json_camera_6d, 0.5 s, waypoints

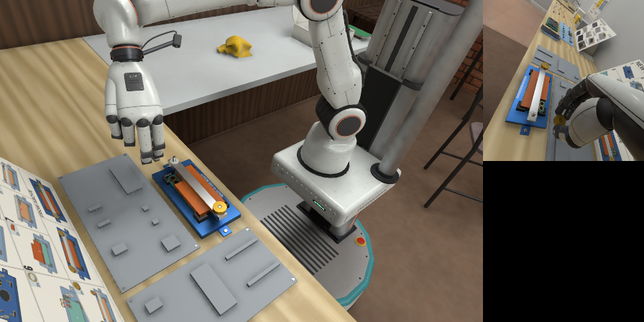R -213 -28 766, -13 75 65, 35 65 -67, 20, tips 21 45 177, 34 86 178, 8 86 177, -15 61 80, -31 60 72. Base. Camera 616, 12 -73 -67
{"arm": {"position": [-0.213, -0.028, 0.766], "rotation": [0.929, -0.142, 0.342, 0.348, 0.651, -0.675], "gripper": 0.020, "thumb": [0.021, 0.045, 0.177], "index": [0.034, 0.086, 0.178], "middle": [0.008, 0.086, 0.177], "ring": [-0.015, 0.061, 0.080], "little": [-0.031, 0.060, 0.072]}, "base": [0.000, 0.000, 0.000]}

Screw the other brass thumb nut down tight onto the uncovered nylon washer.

{"arm": {"position": [-0.176, -0.033, 0.784], "rotation": [0.763, -0.362, 0.535, 0.637, 0.560, -0.529], "gripper": 0.005, "thumb": [0.023, 0.061, 0.173], "index": [0.032, 0.077, 0.176], "middle": [0.008, 0.081, 0.176], "ring": [-0.015, 0.061, 0.080], "little": [-0.031, 0.060, 0.072]}, "base": [0.000, 0.000, 0.000]}
